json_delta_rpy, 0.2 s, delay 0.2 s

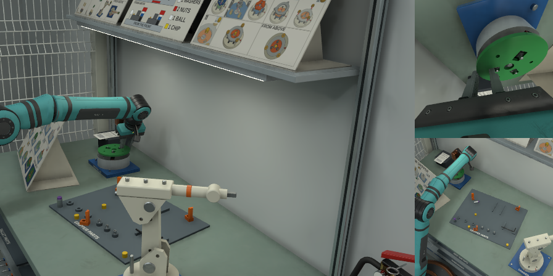R 903 -41 91, 16 47 -87, -95 32 0, 24. Base. Camera -455 -1405 797, 78 54 -33, 58 -81 4

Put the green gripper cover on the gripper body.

{"arm": {"position": {"x": -0.6, "y": 1.1, "z": -1.0}, "grip": 0.00}}
